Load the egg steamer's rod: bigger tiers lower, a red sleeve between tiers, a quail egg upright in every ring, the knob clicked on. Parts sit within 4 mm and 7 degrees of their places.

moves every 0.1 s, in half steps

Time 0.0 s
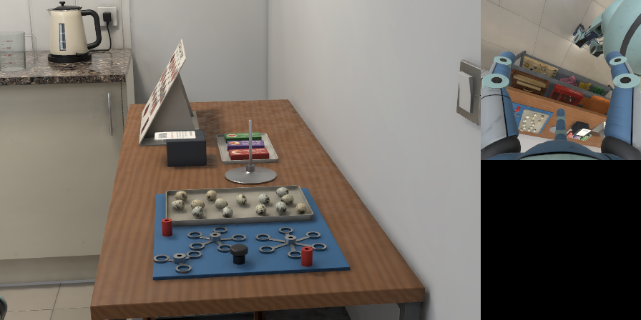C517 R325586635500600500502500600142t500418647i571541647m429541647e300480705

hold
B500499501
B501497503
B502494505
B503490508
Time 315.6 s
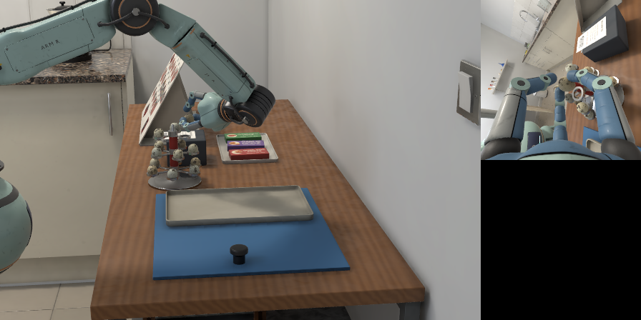C517 R463611705436526572523596486022t500484646i519509647m482508646e439540644

hold
R500502500
hold
hold
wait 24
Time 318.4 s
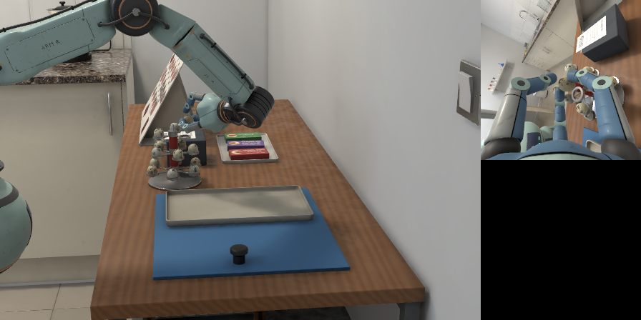C517 R463612705436526572523596486022t500484646i519509647m482508646e439540644

R494512494500496500500
R488526488502490499500
R488530488
R491524494501496497500
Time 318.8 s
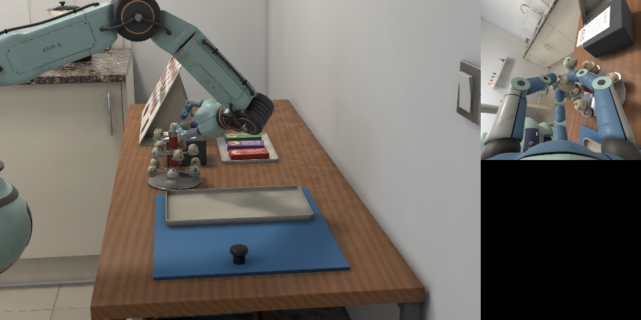C517 R461616703433525569524596488022t500484646i519509647m482508646e440543644

R496522498
R500520500500498500500
R500512500
hold
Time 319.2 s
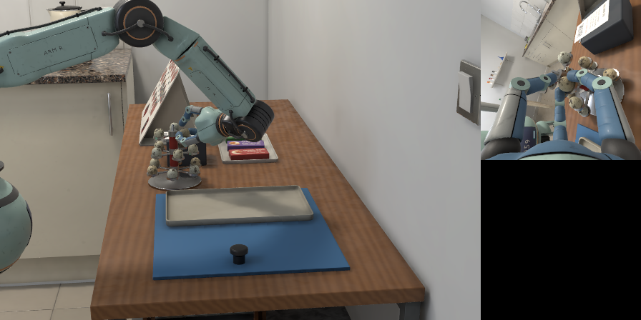C517 R461620703432526569524596488022t500484646i519509647m482508646e441546644

Rt500497500i497501499m502501499
Rt500491501i502504500m497504500
Rt500488501i506505500m493506500
R500500500i506505500m493506501
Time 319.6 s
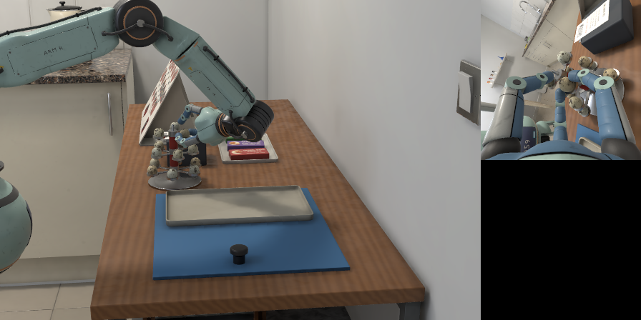C517 R461620702432526569524596488028t500478646i520511647m481510646e441546644

Rt500495500
Rm498502500
hold
hold
hold
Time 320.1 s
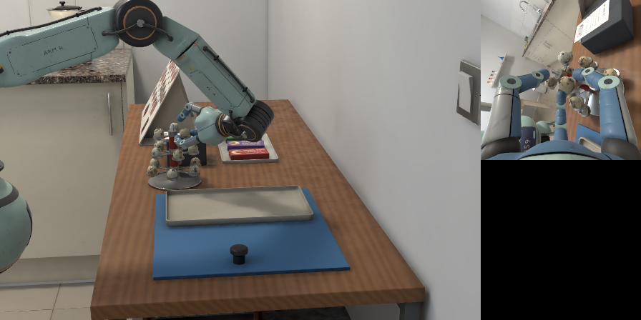C517 R461620703432526569524596488042t500471646i525515647m475515647e441546644

R512492488
R525482475t500498500i501501500m499501500
R532478468
R533478466499500498500t500496500i503502500m496502500
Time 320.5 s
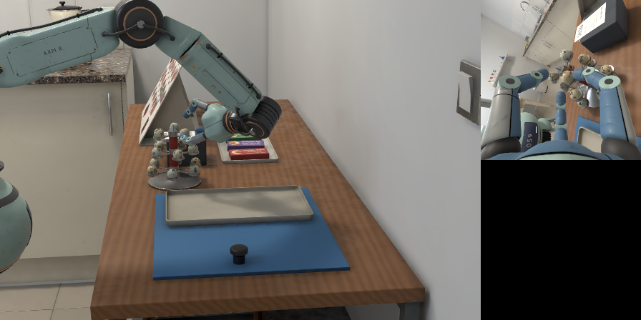C517 R466616697432526569525596488045t500469646i526515647m474515647e442546642

R531480467495502496500
R526482463492502495500
R529482444489504490500m499500500
R535480424484506486500
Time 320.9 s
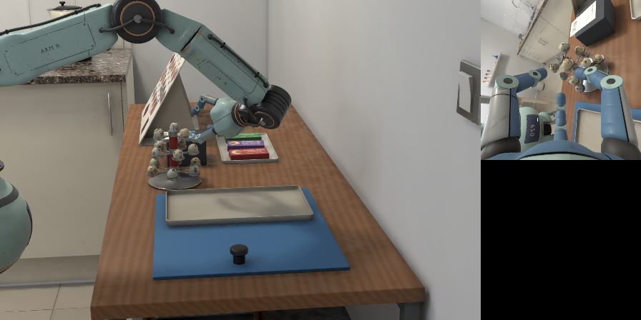C517 R472612686436535568530593480050t500467647i528517647m471516647e442542636

R539480399478508480500
R538486383473508475500
R536490372469508472500
R532494372466506472500
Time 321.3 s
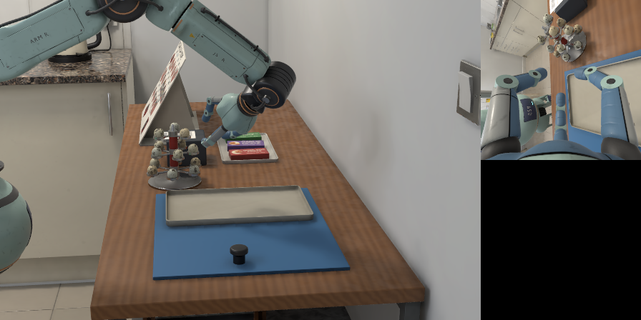C517 R480610660449559562543581460050t500467647i529517647m471516647e439531624

R529498372462504469500
R527504373461504468500
R526508374463502466500
R523512373463500466500
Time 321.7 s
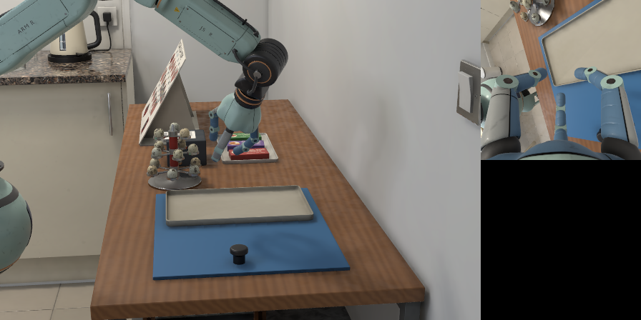C517 R486612632467584544558554439050t500467646i529517647m471516647e432519616

R523518373462498469500
R520524373463496471500
R519532375464496473500
R519538378467494473500
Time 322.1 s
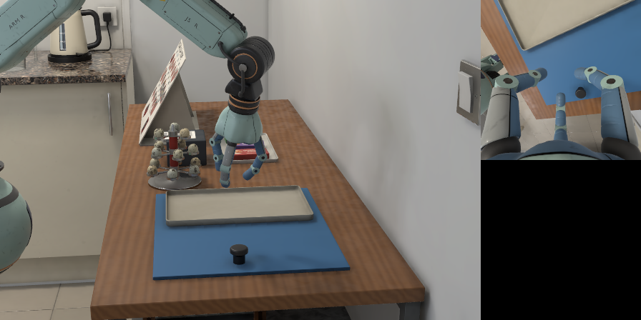C517 R490618603486597520567524430050t500467646i529517647m471516647e427514610

R516548389471494476500
R512556406474494481500
R508562429480494487500
R507562454486496490500
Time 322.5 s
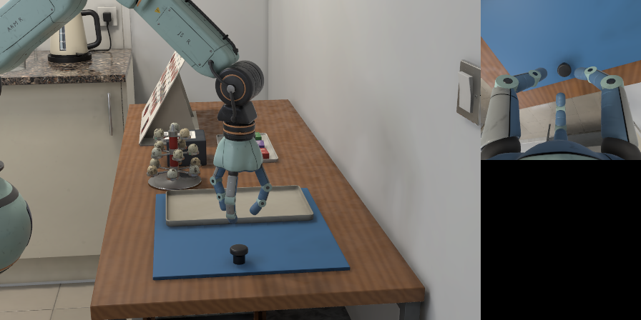C517 R493630584497600503572504431050t500467646i529517647m471516647e428516605

R502554477490498492500
R500542493
R500524500
hold
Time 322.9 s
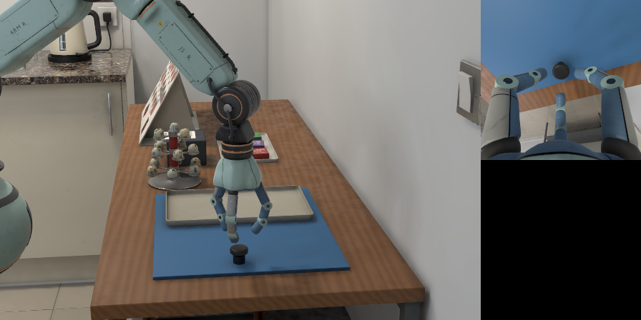C517 R493638582500600500572500431050t500467646i529517647m471516647e431519604

R500502500
hold
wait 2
R500514500498492501500
R500528500498486501500
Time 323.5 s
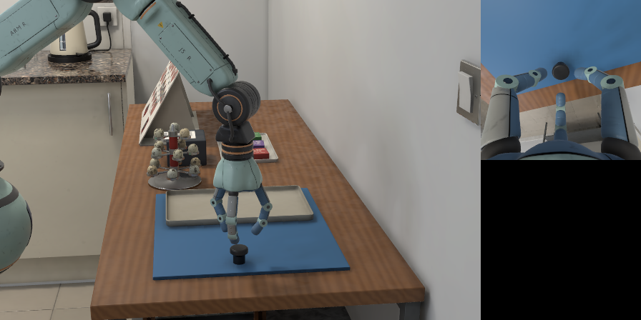C517 R493639582500600500574500433050t500467646i529517647m471516647e431520604

R500532500500486500500
R500532500499488498500
R500528500499492498500
R500520500t500506500i495497500m505497500
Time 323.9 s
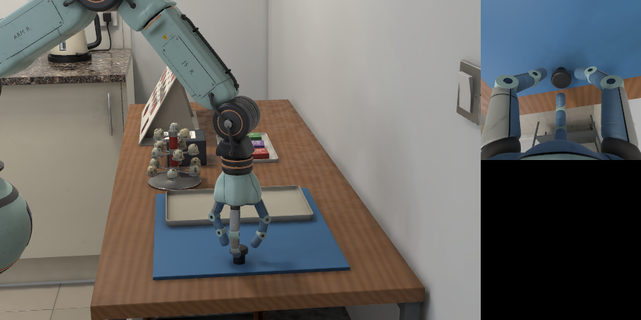C517 R493646582500600499580499440050t500467646i529517647m471516647e434524603

R500512500t500512500i489494500m510494500
R500506500t500512500i489494500m510494500
R500502500t500503500i498499500m503499500
Rt500510495i486492493m514492493
